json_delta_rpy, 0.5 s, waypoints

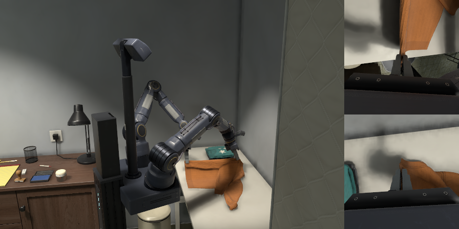R 664 11 859, 35 -12 -93, -35 -94 -1, 3. L 364 123 857, -13 -35 -93, -31 -87 38, 4. Base. Camera -498 -1456 1702, 42 86 -29, 90 -44 -3

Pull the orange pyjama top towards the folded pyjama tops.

{"right": {"position": {"x": 12.5, "y": 35.6, "z": -47.1}, "rotation": {"roll": -2.1, "pitch": 0.5, "yaw": 0.1}, "grip": 0.00}, "left": {"position": {"x": 12.4, "y": 35.5, "z": -46.5}, "rotation": {"roll": 0.2, "pitch": -0.1, "yaw": 0.0}, "grip": 0.00}, "base": {"forward": 0.2, "left": 0.2, "turn_left": 0.0}}
